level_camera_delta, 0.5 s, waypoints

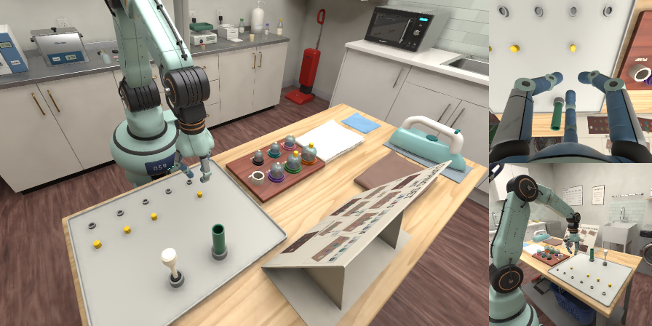R -112 449 477, 0 100 2, 99 0 12, 29, tips 0 -22 147, 20 11 147, -19 11 147. Base. Camera 588, 2 65 76, 100 -4 0

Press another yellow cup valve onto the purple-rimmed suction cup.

R351517419499500500501t500500500i500500500m500500500
